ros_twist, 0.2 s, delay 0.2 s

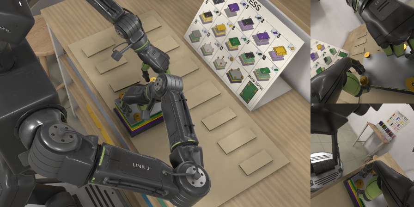R 329 -40 94, -1 0 -100, -51 86 1, 39, tips 12 17 125, 23 71 125, 7 72 125, -10 41 66, -22 39 60. L 456 44 92, 1 0 -100, -51 86 -1, 38, tips 19 -18 125, 24 -72 125, 6 -72 125, -10 -40 66, -21 -39 59. Base. Camera 3 -709 1191, 30 50 -81, 85 -52 0

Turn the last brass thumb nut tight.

right_twist: {linear: {x: 0.001, y: -0.002, z: -0.003}, angular: {x: 0.00, y: -0.01, z: 1.99}}
right_gripper: {position: 0.035}
right_thumb: {thumb_x: -0.001, thumb_y: 0.009, thumb_z: 0.001}
right_index: {index_x: 0.000, index_y: 0.000, index_z: 0.000}
right_middle: {middle_x: 0.000, middle_y: 0.000, middle_z: 0.000}
right_ring: {ring_x: 0.000, ring_y: 0.000, ring_z: 0.000}
right_little: {little_x: 0.000, little_y: 0.000, little_z: 0.000}
left_twist: {linear: {x: 0.003, y: 0.004, z: 0.000}, angular: {x: 0.00, y: 0.00, z: 1.39}}
left_gripper: {position: 0.035}
left_thumb: {thumb_x: -0.001, thumb_y: -0.007, thumb_z: 0.000}
left_index: {index_x: 0.000, index_y: 0.000, index_z: 0.000}
left_middle: {middle_x: 0.000, middle_y: 0.000, middle_z: 0.000}
left_ring: {ring_x: 0.000, ring_y: 0.000, ring_z: 0.000}
left_little: {little_x: 0.000, little_y: 0.000, little_z: 0.000}
cmd_vel: {linear: {x: 0.000, y: 0.000}, angular: {z: 0.00}}
